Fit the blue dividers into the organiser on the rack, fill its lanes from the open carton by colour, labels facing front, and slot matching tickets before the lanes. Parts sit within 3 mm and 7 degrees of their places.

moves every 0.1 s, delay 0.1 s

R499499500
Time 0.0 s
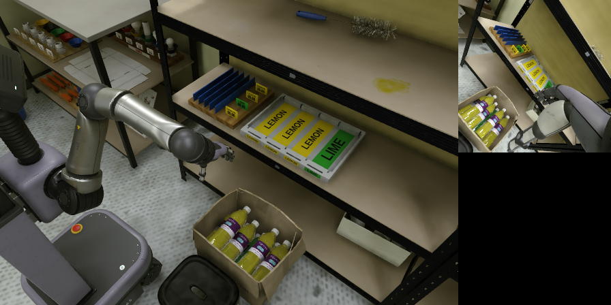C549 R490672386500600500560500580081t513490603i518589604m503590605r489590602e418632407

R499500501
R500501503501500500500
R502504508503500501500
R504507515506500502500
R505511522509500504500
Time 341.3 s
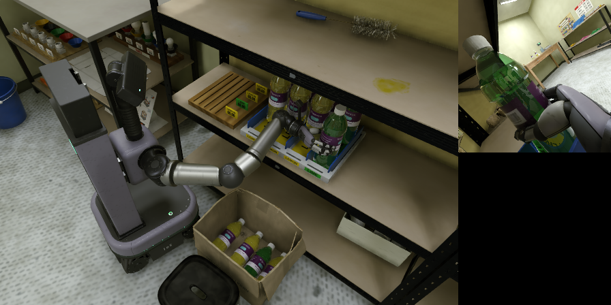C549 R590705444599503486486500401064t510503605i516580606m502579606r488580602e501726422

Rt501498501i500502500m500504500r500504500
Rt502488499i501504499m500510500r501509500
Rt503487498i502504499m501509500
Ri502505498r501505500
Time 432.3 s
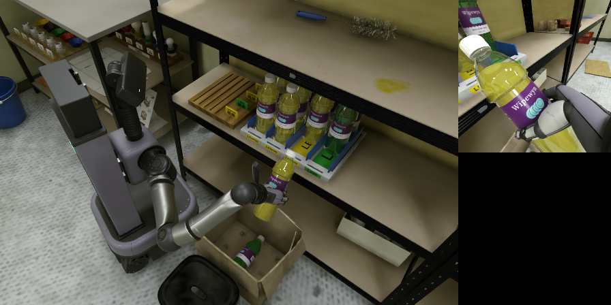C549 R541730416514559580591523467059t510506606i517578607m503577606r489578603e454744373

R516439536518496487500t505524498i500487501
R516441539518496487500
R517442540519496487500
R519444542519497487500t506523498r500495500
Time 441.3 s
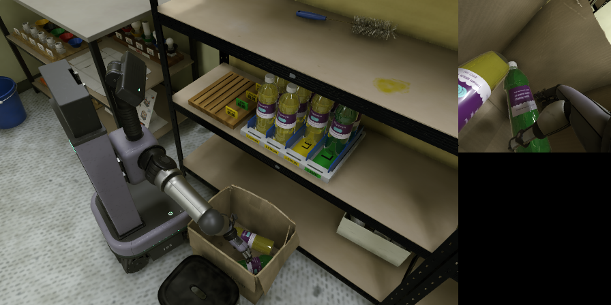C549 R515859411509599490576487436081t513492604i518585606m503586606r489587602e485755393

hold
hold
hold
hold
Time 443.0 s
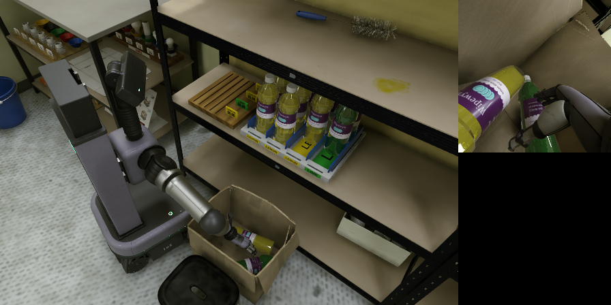C549 R521860420519598497590481461081t513492604i518585606m503586606r489587602e486757394

R510498512500475498500
R509497508500475499500
R508498506499475499500
R507497504499474499500
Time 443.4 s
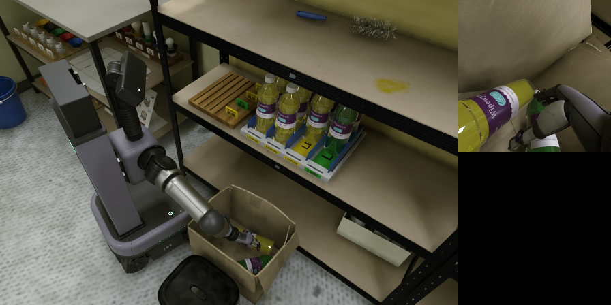C549 R524860424521598503597480487081t513492604i518585606m503586606r489587602e485755392

R507497503499474500500
R507497503499474500500
R507497504499475500500
R507497503499475500500
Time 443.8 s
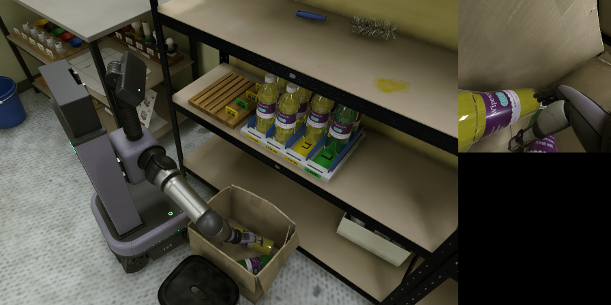C549 R527859426520598508597479515081t513492604i518585606m503586606r489587602e483753390

R507497503499475500500
R507498503499475500500
R506498504499475499500
R505498504499475499500
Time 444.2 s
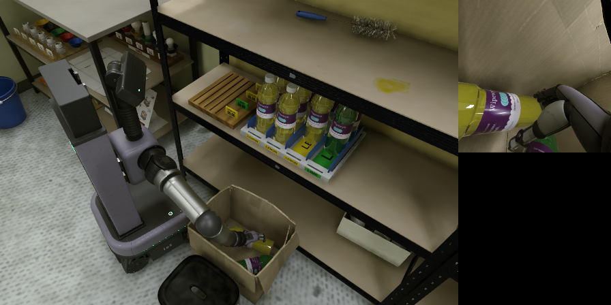C549 R529859427517598512589479542081t513492604i518585606m503586606r489587602e482752389

R503499504499475499500
R500500504500475498500
R497501505500474498500
R493502505501474497500
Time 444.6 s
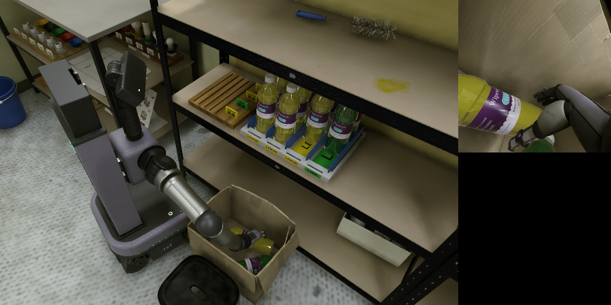C549 R530858428515598515576478562081t513492604i518585606m503586606r489587602e483752390

R491503506502474497500
R489504506503475497500
R490503506502479498500
R491502505502483498500
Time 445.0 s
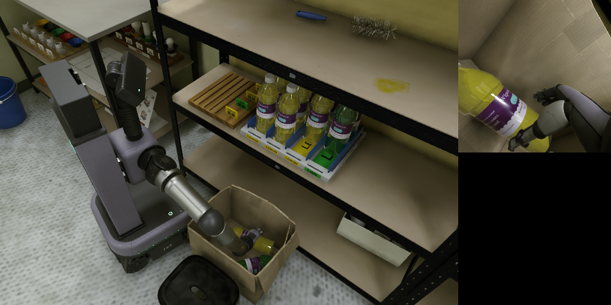C549 R527859430513597522552474582081t513492604i518585606m503586606r489587602e486755393

R495501503
R498500501501494499500
hold
R499500500
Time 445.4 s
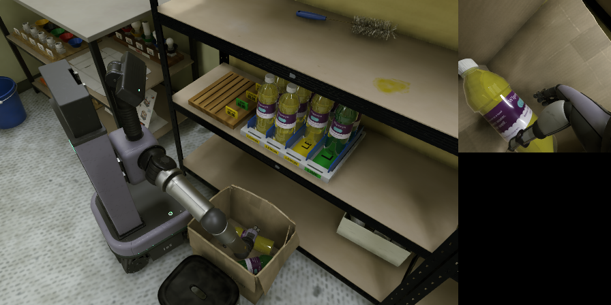C549 R525860431512596525541472587081t513492604i518585606m503586606r489587602e487756394

hold
hold
R501512504500501499500t500504501i500501500r500499500e502513507
R503524507t500512503i500496501m500497500
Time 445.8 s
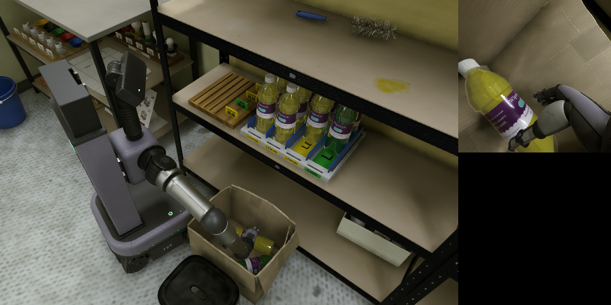C549 R525861432512596525541472587081t513492604i518585606m503586606r489586602e487756395

R503531508t500505501i500499500m500499500
R503530508501500499500t500512502i500494501m500496500
R503526507t500494498i500502499m500501499
R503522506
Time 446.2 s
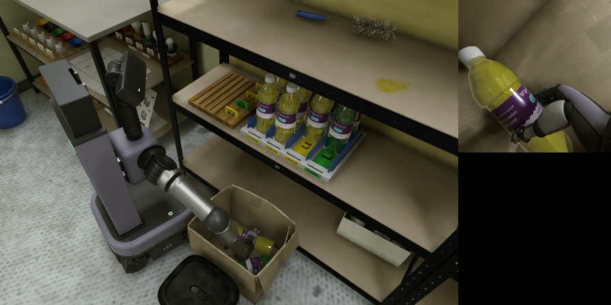C549 R526870434513596526541471586069t513500606i518581606m503583605r489586602e489766402

R502515505t500492498i500504499m500502500
hold
Rt500499500
Rt500506500i500495500m500495500r500497500
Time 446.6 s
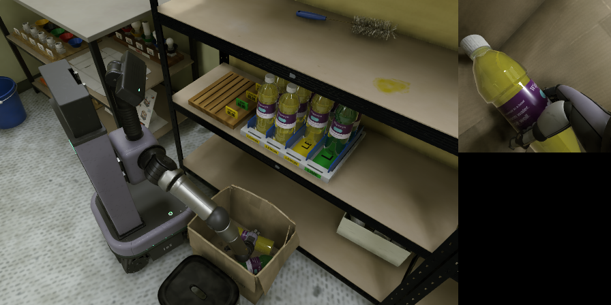C549 R527874435513596526541471586080t512493604i518585605m503585605r489586602e489770405

R500500500t500513500i500488500m500488500r500489500
Rt500512500i500489500m500488500r500489500
R500500500t500507501i500497501m500499500r500494500
Rt501518501i500494501m501500500
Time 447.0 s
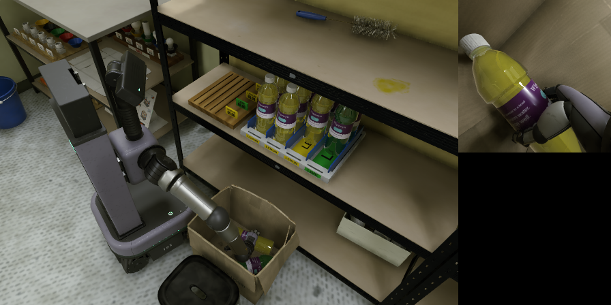C549 R527874435513596526541471586063t513501604i518577605m503576605r489578602e489770405

Rt501531499i500486501m500496500r500497500
Rt501532497i500484500m500494499
Rt501531495i499480499m500490499r501495500
Rr501494500
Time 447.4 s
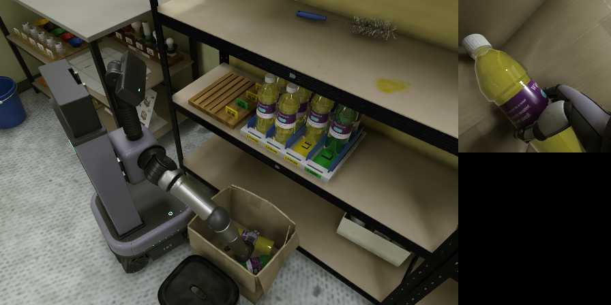C549 R527875435513596526541471586058t513506605i518576606m503577605r489578602e489771405

hold
Rr500494500
hold
R500497500t501525497i500485500m500493500
R499491501t501522498i500487500m500494500
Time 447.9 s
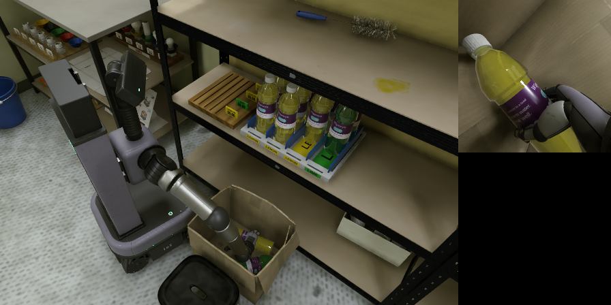C549 R527875435513596526541471586056t513506605i517575606m503576605r489577602e489771405

R497483502t500520498i500488500m500495500
R496473502499501500500t500519499i500489500r500496500
R496464500499502500500t500522498i500488500
R495456499499503501500t500528496i500485499m500494499r500495500
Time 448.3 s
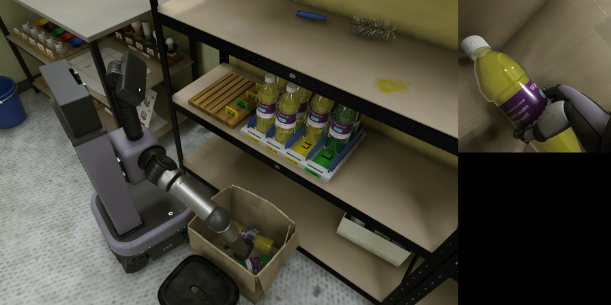C549 R526870436513596525541471586058t513505605i518575606m503575605r489576602e489767403

R495452498499505501500t500530495i500484499m500493499
R494450495499510501500
R493452493498515501500
R493455491498518501500t501527496i499486499m500494499
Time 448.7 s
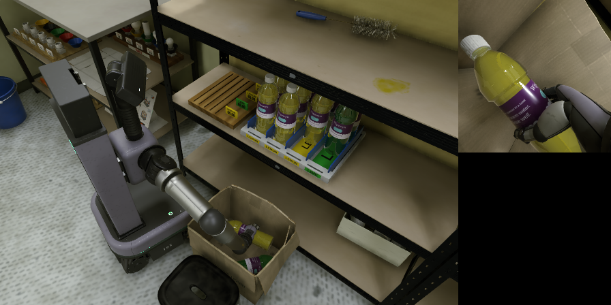C549 R524855434514596522550474582056t513505605i518574606m503575605r489576602e482751389

R494460491498519502500t500524498i499488500m500495500
R495471493t500520499i500490500m500496500r501496500
Rt500517499i500492500m500497500
R498492499500503500500
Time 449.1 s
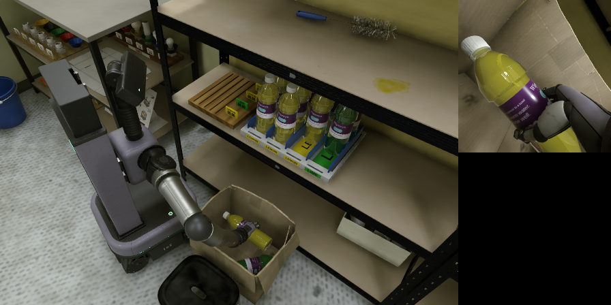C549 R523845431516597518563476574058t513504605i518574606m503575605r490576602e473745381

R499495501500501500500t501527497i500487500m501494500
Rt501530495i500484499m501493499r500495500
hold
Rt501530495i499484499m500493499
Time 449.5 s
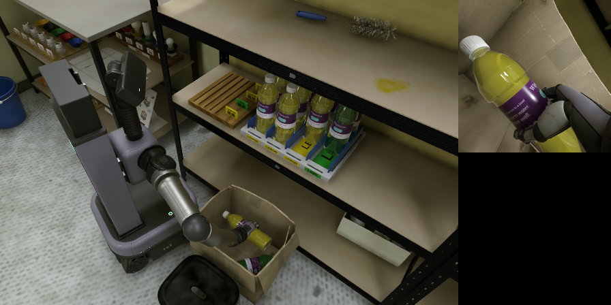C549 R523845431516597517564476573057t513505605i518574606m504575605r490576602e473744381

R500494498500502499500t501528496i499485499m500494499
R500490494501506499500t500523498i499488500m500495500
R500483487502512497500t500519499i500491500m500496500r500496500e484491490
R499476481502517496500t500516499i500492500m500497500
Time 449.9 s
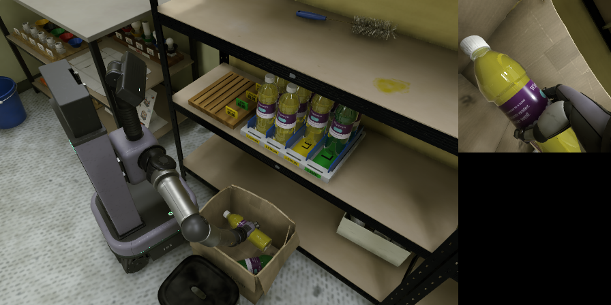C549 R523844430517597517566475571057t513505605i518574606m504575605r489576602e472744380

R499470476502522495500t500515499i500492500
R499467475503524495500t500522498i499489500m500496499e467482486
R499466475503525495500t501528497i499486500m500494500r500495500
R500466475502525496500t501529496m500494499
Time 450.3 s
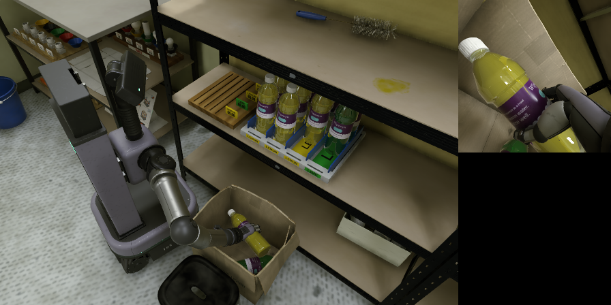C549 R523835423526595515579470553058t513504604i518574606m503575605r489576602e463740376

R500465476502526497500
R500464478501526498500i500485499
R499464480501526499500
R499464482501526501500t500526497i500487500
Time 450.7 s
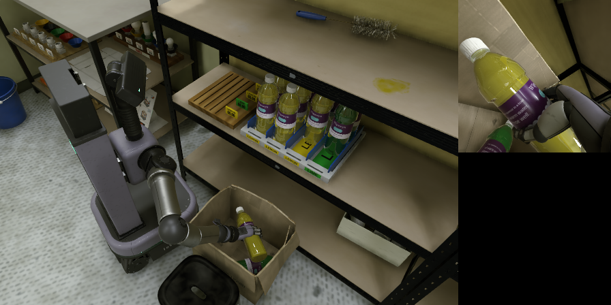C549 R524825415533594508590466527057t513505604i518574606m503575605r489576602e455734373

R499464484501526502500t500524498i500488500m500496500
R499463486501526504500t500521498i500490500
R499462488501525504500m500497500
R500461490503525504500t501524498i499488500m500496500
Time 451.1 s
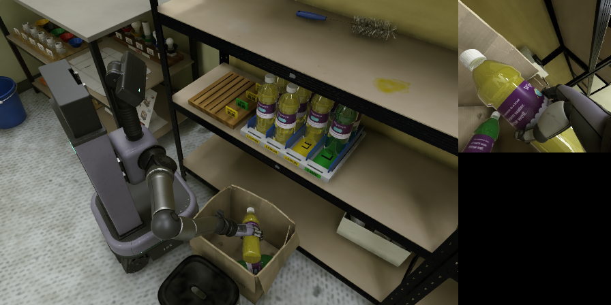C549 R524813409532595499595468497058t512504604i518575606m503575605r489575602e450724374

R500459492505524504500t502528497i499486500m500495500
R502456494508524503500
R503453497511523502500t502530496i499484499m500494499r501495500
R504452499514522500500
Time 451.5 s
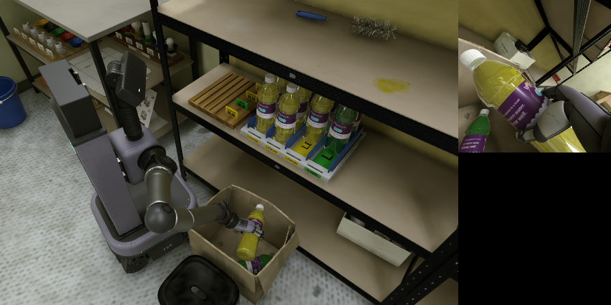C549 R524802407528596497592473473058t512505605i518575606m503575605r489575602e447719375

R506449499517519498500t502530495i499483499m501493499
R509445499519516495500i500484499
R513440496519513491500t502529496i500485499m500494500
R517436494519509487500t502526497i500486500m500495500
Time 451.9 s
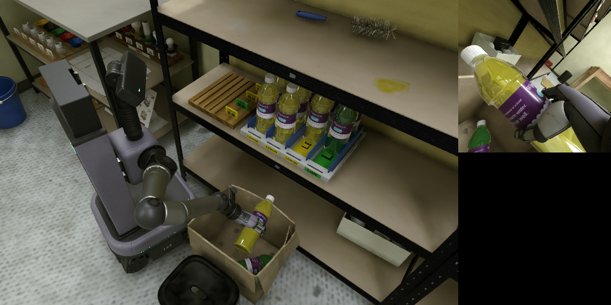C549 R526787407530595509583478449057t512505605i517574606m503575605r489575602e440714376

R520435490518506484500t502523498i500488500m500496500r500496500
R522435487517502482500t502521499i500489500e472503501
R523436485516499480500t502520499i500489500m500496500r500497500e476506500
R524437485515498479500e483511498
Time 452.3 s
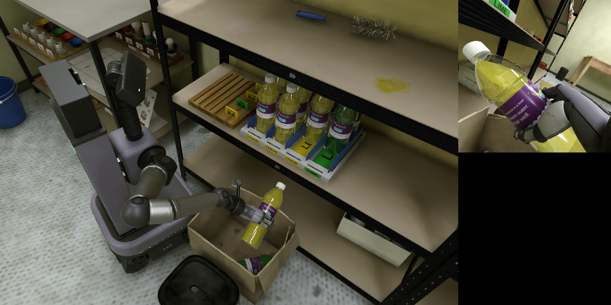C549 R534767404547585525576476439058t512504605i517575606m503575605r489575602e431713376

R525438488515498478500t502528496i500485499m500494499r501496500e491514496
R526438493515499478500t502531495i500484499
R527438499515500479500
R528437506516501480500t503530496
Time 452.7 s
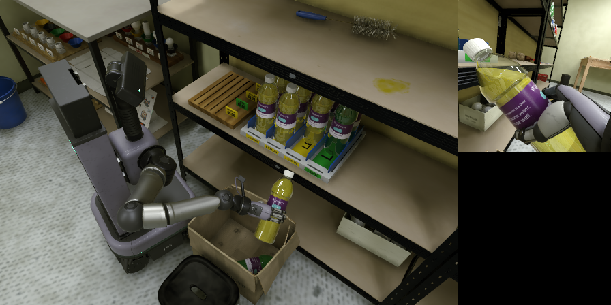C549 R543747401564566539570469436057t511505605i517575605m503575605r489576602e427717375

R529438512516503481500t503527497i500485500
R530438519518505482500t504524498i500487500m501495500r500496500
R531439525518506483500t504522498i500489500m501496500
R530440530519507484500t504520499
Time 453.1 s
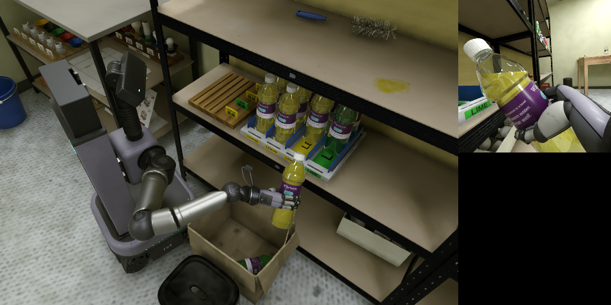C549 R554725406579540547560469426058t511505605i517575605m503575605r489576602e438727372

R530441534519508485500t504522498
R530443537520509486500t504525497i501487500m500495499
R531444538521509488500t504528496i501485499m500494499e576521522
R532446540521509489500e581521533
